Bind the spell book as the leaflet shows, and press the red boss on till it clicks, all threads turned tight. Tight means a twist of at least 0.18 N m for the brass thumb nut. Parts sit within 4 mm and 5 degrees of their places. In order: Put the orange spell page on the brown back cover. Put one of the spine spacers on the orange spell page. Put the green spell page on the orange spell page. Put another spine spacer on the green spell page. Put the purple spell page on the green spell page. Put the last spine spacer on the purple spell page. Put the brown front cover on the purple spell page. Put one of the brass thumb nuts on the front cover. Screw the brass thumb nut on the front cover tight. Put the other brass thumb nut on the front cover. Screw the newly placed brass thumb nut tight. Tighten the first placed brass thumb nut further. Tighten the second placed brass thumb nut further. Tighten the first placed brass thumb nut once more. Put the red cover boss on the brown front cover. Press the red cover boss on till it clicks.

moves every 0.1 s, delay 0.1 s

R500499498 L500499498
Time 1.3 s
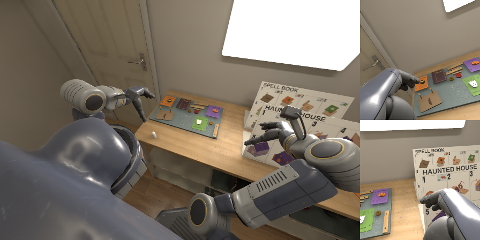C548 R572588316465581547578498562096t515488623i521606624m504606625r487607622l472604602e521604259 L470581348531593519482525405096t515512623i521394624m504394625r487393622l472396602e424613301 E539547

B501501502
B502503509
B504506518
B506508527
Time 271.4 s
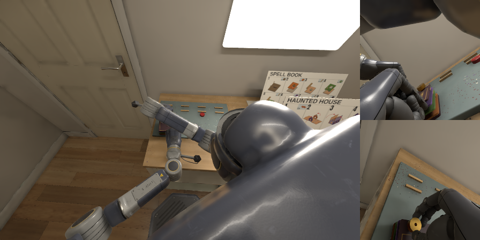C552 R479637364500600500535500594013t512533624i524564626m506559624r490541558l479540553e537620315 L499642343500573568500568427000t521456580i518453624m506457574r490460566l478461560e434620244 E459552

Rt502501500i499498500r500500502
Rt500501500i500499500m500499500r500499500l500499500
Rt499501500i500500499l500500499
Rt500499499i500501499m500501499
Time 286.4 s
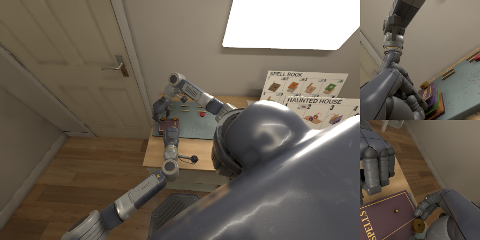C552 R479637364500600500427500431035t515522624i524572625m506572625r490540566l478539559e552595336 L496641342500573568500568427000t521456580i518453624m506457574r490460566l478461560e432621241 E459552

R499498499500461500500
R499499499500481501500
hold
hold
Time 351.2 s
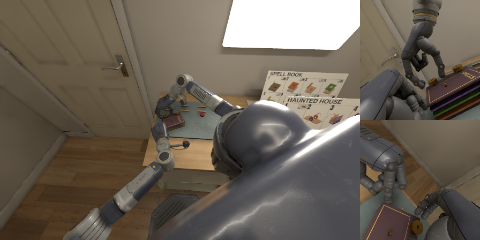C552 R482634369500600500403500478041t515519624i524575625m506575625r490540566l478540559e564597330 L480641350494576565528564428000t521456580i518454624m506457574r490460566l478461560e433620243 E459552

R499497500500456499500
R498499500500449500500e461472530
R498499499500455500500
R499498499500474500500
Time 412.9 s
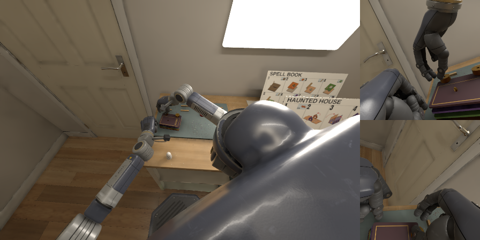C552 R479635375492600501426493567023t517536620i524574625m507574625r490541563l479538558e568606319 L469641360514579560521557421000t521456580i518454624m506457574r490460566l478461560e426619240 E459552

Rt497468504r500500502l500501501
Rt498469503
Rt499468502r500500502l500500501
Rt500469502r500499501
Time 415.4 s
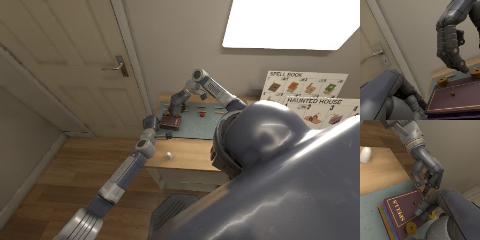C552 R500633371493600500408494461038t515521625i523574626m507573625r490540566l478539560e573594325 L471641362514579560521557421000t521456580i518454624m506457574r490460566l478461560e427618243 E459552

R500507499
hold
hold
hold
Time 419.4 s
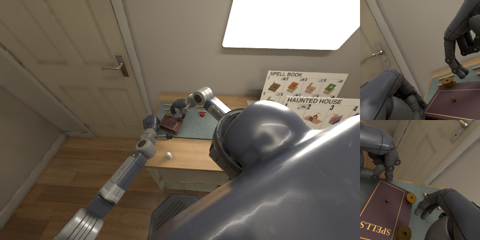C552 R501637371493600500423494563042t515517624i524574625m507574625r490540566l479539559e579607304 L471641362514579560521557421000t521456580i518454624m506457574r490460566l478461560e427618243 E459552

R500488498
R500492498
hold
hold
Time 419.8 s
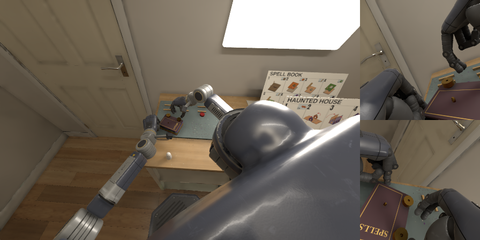C552 R501634371493600501423494563040t515519624i524574625m507574625r490540566l479539559e580606305 L471641362514579560521557421000t521456580i518454624m506457574r490460566l478461560e427618243 E459552

R501496495501504500500
R502494490501509500500t500505500i500498500m500497499r500500499
R503496485501512500500t500501500i500499500m500499500r500500499
R503499484500514500500t500506499i500497500m500497499
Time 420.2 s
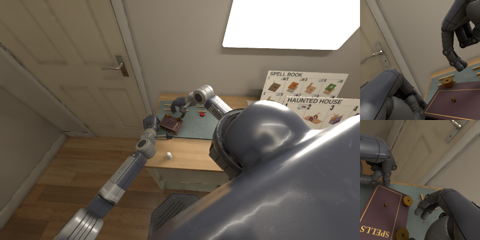C552 R501632368493600502429494570037t515521624i524573625m507573625r490540566l479539559e579609300 L471641361514579560521557421000t521456580i518454624m506457574r490460566l478461560e427618243 E459552

R503501486500513499500t500499500i500501500m500501500r500500501
R502503489501509499500r500500501
R501505494501505500500
R500506497
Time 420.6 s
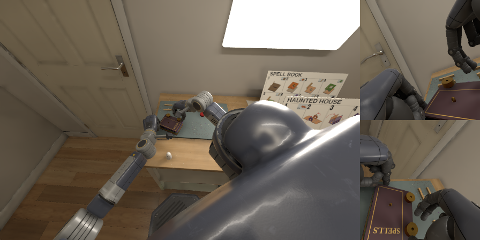C552 R502634363494600504441493581037t515521624i524573625m507573625r490540566l479539559e577614294 L471641362514579560521557421000t521456580i518454624m506457574r490460566l478461560e427618243 E459552

R500505498
hold
hold
hold
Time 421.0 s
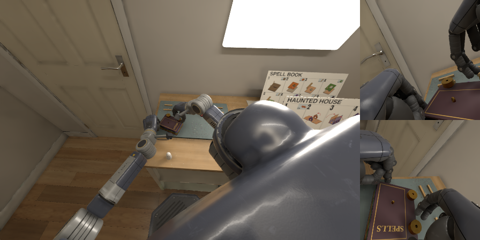C552 R502635363494600504442493581037t515521624i524574625m507573625r490540566l479539559e577614293 L471641362514579560521557421000t521456580i518454624m506457574r490460566l478461560e427618243 E459552

R500502499t500508500i500492500m500493500
R500505499t500511500i500489500m500489500
R500504499t500507500i500492500m500492500
Rt500504500i499499500m500499500r500500499
R500500498t501510498i499497499m499497499r500500497l500500498
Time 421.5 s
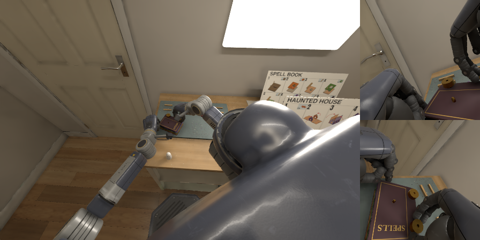C552 R502637363494600504442493581020t515529624i524564625m507565625r490540566l479539559e576615292 L471641362514579560521557421000t521456580i518454624m506457574r490460566l478461560e427618243 E459552

R500500499500499500500t501517495i499494498m499493497l501500497e503496503
R499500501500493499500t501513496m500494498r500500497 L498499496
R497500503501487499500t501514495i499493498m500492497r500500497l501501497 L497499494
R496499504501484500500t500513496r500500497 L497500493
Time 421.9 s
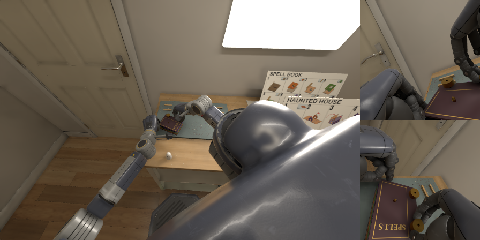C552 R502637364495600504436494577017t516532624i523564625m506564624r490540563l479539557e579612295 L471641361514579560521557421000t521456580i518454624m506457574r490460566l478461560e426618242 E459552

R496499504501484500500t500515495i499493498r500500497l500500498 L498500493
R496499504501484500500t500512496i500495499m500494498r500500497l500500498 L498499493
R495500504501484500500t499509497i500497499m500495498l500500498 L498499493
R495500504501484499500t499509497m500494498r500501497l500501498 L499499493
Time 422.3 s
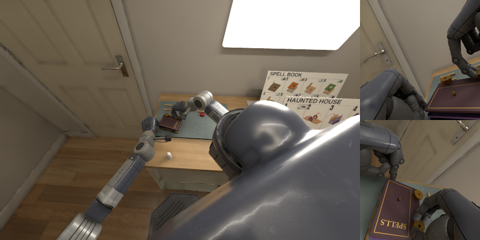C552 R500637366494600503419493559008t518538622i524559623m505563624r491540559l479540554e581607301 L470641358514579560521557421000t521456580i518453624m506457575r490460566l478461560e426620239 E459552

R495499503501484500500t499510497i499497500m500492498l500501498 L500499493
R494499502501484500500t498495502i500505502m501501501r499500508l501499506 L501499493
R493499502501484500500t498502500i499501501m501497499r499500507l501499506 L502499493
R493500502501484500500t497497502i500502501m502499500r499500507l501499506 L502500493
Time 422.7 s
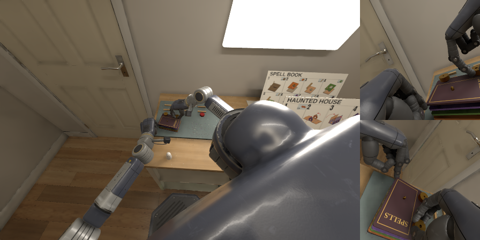C552 R499637368495600503408494538011t518536623i524560625m505564625r490540561l478540555e581602308 L469641356514579560521557421000t521456580i518453624m506457574r490460566l478461560e426621236 E459552

R494501502501485500500t498506498i499497499m501495498r500501500l500500501e496492515 L502499494
R496501500501490500500t497501500i500501500m501499500r500500501l500500501 L501499496
R498500499t499507498i500498500m500496499r500500499l500500499
Rt499505499m500497499r500500497l501500497
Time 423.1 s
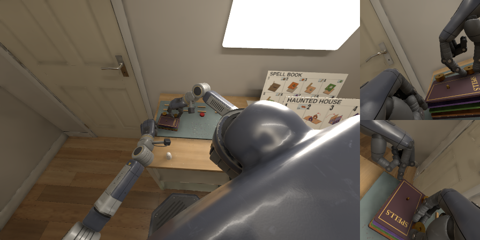C552 R497637369494600504402494520014t517533624i523560624m506564625r490540565l478539559e580600312 L469641354514579560521557421000t521456580i518454624m506457574r490460566l478461560e426621235 E459552

Rt499507499
Rt499505499i500500499r500500497
Rt499504499i500501500m500498499r500501498l500501498
Rt500503499
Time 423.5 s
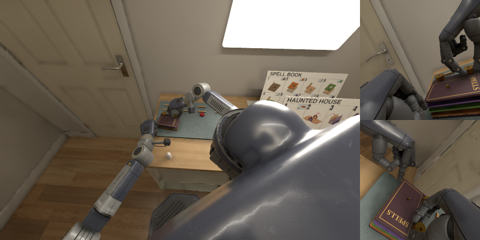C552 R496637369494600504402493521014t517532625i523559624m506564626r490541561l479540555e580600312 L469641354514579560521557421000t521456580i518454624m506457574r490460566l478461560e426621235 E459552

Rt500501500i500500501m500499500r500500501l500500501
Rt500499500m500501500l500499501
Rt499498500i500502500m500502500
Rt499495500i500506500m500505500l500500501
Rt499490500i500513500m500510500r500500502l501500502
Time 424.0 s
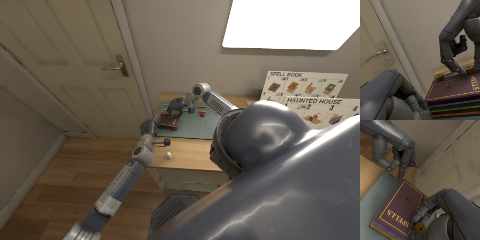C552 R496637369494600504402493521017t517530625i523560625m506566626r490540562l478539556e580600312 L469641354514579560521557421000t521456580i518454624m506457574r490460566l478461560e426621235 E459552

Rm500507500r500500503l501500503
Rt499493500i500508500r500500503
Rt499496500
Rr500500501l500500501
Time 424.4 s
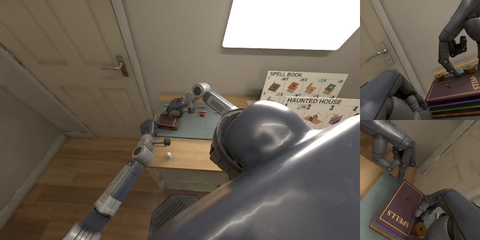C552 R496637369494600504402494521036t516521625i523572625m506574626r490540565l479539559e580600312 L469641354514579560521557421000t521456580i518454624m506457574r490460566l478461560e426621235 E459552

Rr500500501
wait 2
R500498499
R500497499
R500495498
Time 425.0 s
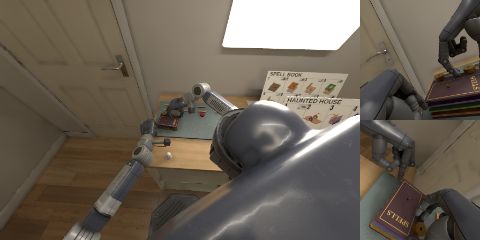C552 R497637369494600504402493521038t515520625i523573625m506574626r490540566l479539559e580600312 L469641354514579560521557421000t521456580i518454624m506457574r490460566l478461560e426621235 E459552

R500494498
R500495499
hold
hold
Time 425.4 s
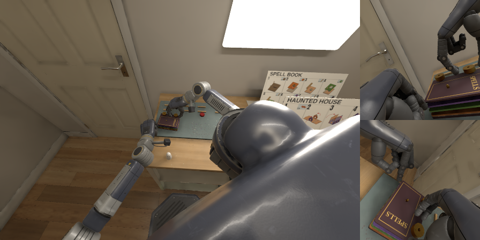C552 R497635369494600504402493520038t515520625i523573625m506574626r490540566l479539559e581600313 L469641354514579560521557421000t521456580i518454624m506457574r490460566l478461560e426621235 E459552

R500500499500501500500
R501499500500506500500 L496499498
R501499501501512500500 L493499497
R501499501501514499500 L491500501
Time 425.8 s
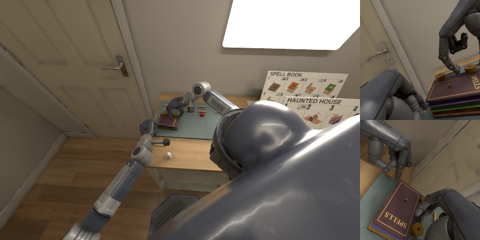C552 R497635370495600505405493529038t515520625i523573625m506574626r490540566l479539559e581601311 L468641354514579560521557421000t521456580i518454624m506457574r490460566l478461560e425622234 E459552

R501499500500514499500 L491500507
R501499501501514500500e501502496 L496499513
R501499502501512500500 L502499516
R501499500500507500500 L504499514
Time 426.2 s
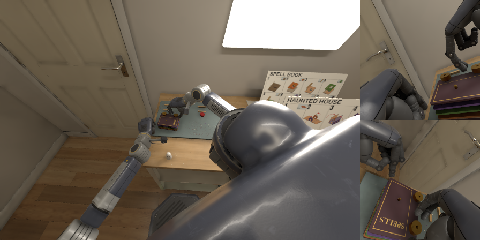C552 R498635371496600506413494548038t515520625i523573625m506574626r490540566l479539559e582602309 L466641359514579560521557421000t521456580i518454624m506457574r490460566l478461560e425619239 E459552

L504499511
L504498505
L504499501
L502499499
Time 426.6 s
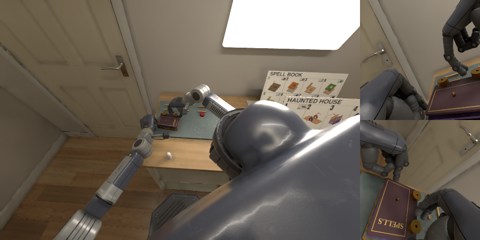C552 R497635371496600506414494550038t515520625i523573625m506574626r490540566l479539559e581602309 L468641362514579560521557421000t521456580i518454624m506457574r490460566l478461560e426618242 E459552

R500499499
hold
hold
R500503499t500505500i500497500m500495500 L501499498
R500506499t500513500i500489500m500487500
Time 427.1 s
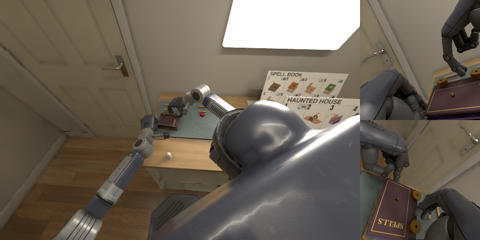C552 R497636371496600506413494550036t515521625i523572625m506573626r490540566l479539559e581602309 L468641362514579560521557421000t521456580i518454624m506457574r490460566l478461560e426618242 E459552

R500505499t500513500i500489500m500487500 L501499498
Rt500505499i500490500m500494499
Rt500505499m500495499 L501499499
R500500498t500512496i499495498m500493497r500500499l500500499
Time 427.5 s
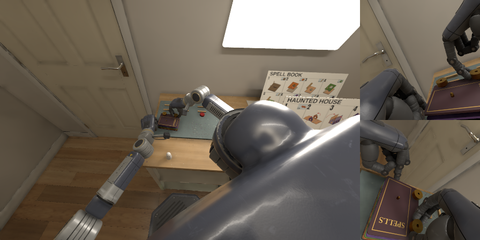C552 R498637371496600506413494550018t515529625i524562626m506563626r490540566l478539560e581603308 L469641362514579560521557421000t521456580i518454624m506457574r490460566l478461560e426618242 E459552

Rt500503500i500497500m500496500r499500500l501500500
R500500499500503500500t500502499i500497499m500497499
R500501498500516500500t500513496i499492498m499492497r500500498l501500499
R500502498499530501500t499503500i499498500m500497499r501500500l500500501
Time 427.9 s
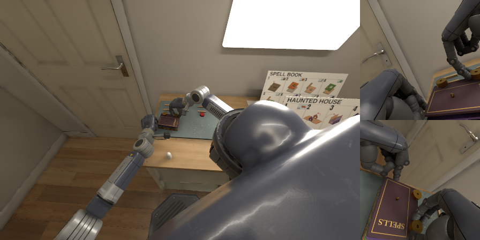C552 R497637371497600506419494558013t515532624i524559625m506561625r490540566l479539559e580605307 L469641362514579560521557421000t521456580i518454624m506457574r490460566l478461560e426618243 E459552

R499500498498542502500t501507498i499496499m500495498r501500499l500500499
R499499498498551503500t504518494i498491497m500490496r500501498l500500498
R498500499499554503500t504525490i497486495m500486494r500500497
R499500499499551503500t505521492i497489496m500487494r500500497l501501497e458520507
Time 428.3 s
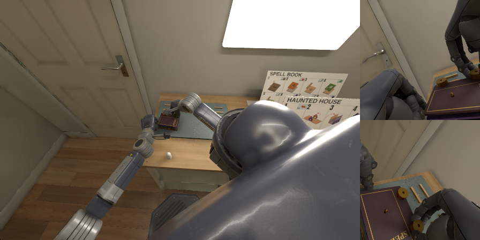C552 R497637371497600505477494597007t515537623i524555624m506562626r490540563l478539557e567617303 L468641362514579560521557421000t521456580i518453624m506456575r490460566l478461560e426618243 E459552

R500500499500533502500t502516494i498494497m500484493r500500497
Rt501513496i499500500m499486494r500500497l501501498
Rt500511496i500501500m499487495r500500497l500500498
Rt499509497i500502501m499488495r500500497l500500498
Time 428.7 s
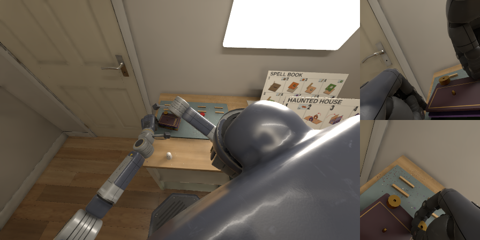C552 R497637371496600507506494600003t517538622i522550622m507564627r491540560l479540555e561619305 L469641362514579560521557421000t521456580i518454624m506457574r490460566l478461560e427618243 E459552

Rt498506498i501503501m499489496l500500498
Rt497504499i501504502m499490496r499501498l500501498
Rt499503499i500502501m499494498r500500499l500500499
Rt500501500i499500500m501499500r500500501l500500501 L500500499
Rt500500499i500501500m501500500
Rt500499500i500503500m501501500
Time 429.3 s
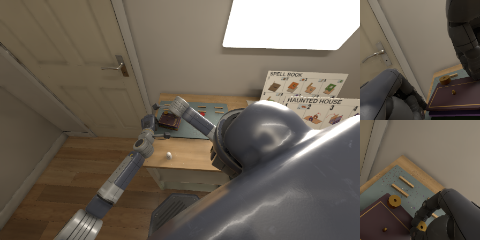C552 R497637371497600507505494600008t518536623i522550622m507567628r490540559l479540554e560619305 L469641362514579560521557421000t521456580i518454624m506457574r490460566l478461560e427618243 E459552

Rt499498499i501504500m500502499
Rt499493500i501512501m500504498r500500502l500500501
Rt498483501i502524503m499510498r500500503l500500502
Rt498485502i502527504m499509498r500500504l500500503
R500499499i501518502m499504499r500500505l500499504
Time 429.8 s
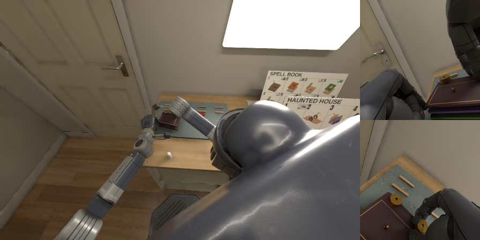C552 R497637371497600506505494600029t516526623i524566624m507574626r491540561l478540555e560619305 L469641362514579560521557421000t521456580i518454624m506457574r490460566l478461560e427618243 E459552

Rt499496501i500504501m500499500
Ri500498500m500497500l501499503
R499498498
R499495499
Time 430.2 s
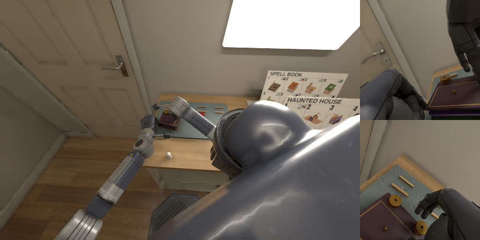C552 R497637371497600506505494600040t515520625i524575625m506575625r491540565l478539559e560619305 L469641362514579560521557421000t521456580i518453624m506457574r490460566l478461560e427618243 E459552

R500490499
R500489499
R500493498
hold
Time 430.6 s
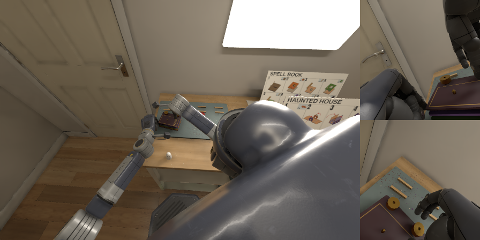C552 R497634371497600506505494600040t515519625i524575625m506575625r491540566l479539560e560618307 L469641362514579560521557421000t521456580i518454624m506457574r490460566l478461560e427618243 E459552

hold
hold
R501499499500486499500t500503499m500499500 L499499499
R502498500501472499500t500508499i499498500m500497499r499500499l500500499e524493490 L498499500e497497502
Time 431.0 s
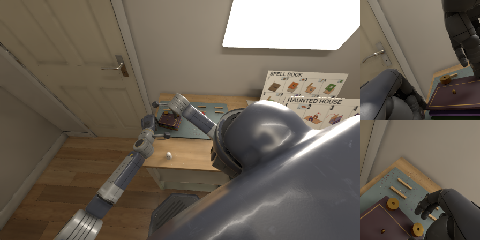C552 R497634371497600506497494600040t515520625i524575625m506575625r491540566l479539560e562618306 L469641362514579560521557421000t521456580i518454624m506457574r490460566l478461560e427618242 E459552

R504498500502466499500t500503499i499500500m500499500r499500500l500500499 L500499501e497496504
R503499499501466499500t500498500i500499500r500500501l500499500 L502499503
R502499499501466499500r500500501l500500501 L502499504
R502499499501466499500 L501499504
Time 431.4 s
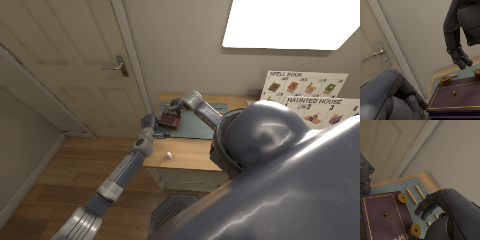C552 R498633371496600506448493585037t515521624i524574625m506573625r490540566l479539560e573612303 L469641364514579560521557421000t521456580i518454624m506457574r490460566l478461560e426617245 E459552

R503500499501466499500 L502499501
R502500499501466499500 L502499499
R502499500501466499500
R502499499501466499500e506480518
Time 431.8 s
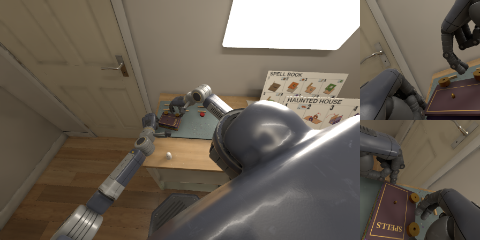C552 R499634371495600505413494549038t515520624i524574625m506573625r490540566l479539560e581603308 L470641365514579560521557421000t521456580i518454624m506457574r490460566l478461560e426616245 E459552

R502499499501466500500
R501499499501468500500
R500501499501480500500
R500503498501493500500
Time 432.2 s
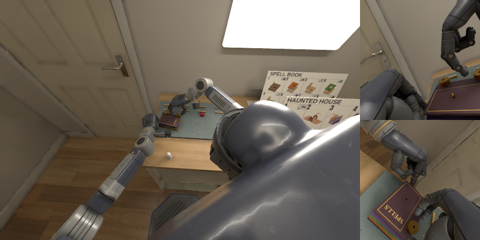C552 R500634371494600504401494508038t515520624i524574625m506573625r490540566l479539560e580598315 L470641364514579560521557421000t521456580i518454624m506457574r490460566l478461560e427616245 E459552

R500504498
R500503498
R500501499500500500500
R500500499
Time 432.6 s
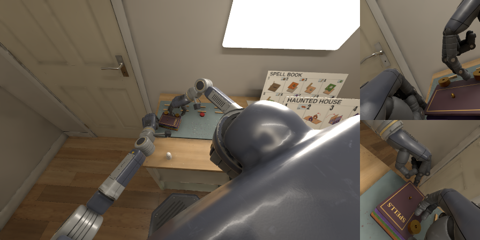C552 R500636371494600504400494507038t515520624i524574625m506573625r490540566l479539560e580599314 L470641364514579560521557421000t521456580i518454624m506457574r490460566l478461560e427616245 E459552

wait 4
R500499498
hold
hold
hold
R500503499t500508500i500492500m500492500
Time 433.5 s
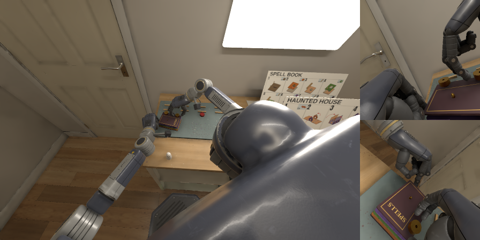C552 R500636371494600504400494507038t515520624i524574625m506573625r490540566l479539560e580599314 L470641364514579560521557421000t521456580i518454624m506457574r490460566l478461560e427616245 E459552

R500506499t500511500i500489500m500488500 L501499498
R500504499t500511500i500489500m500488500
Rt500502500i499499500m500499500
Rt501512497i499495499m500495498r500500498l501500498
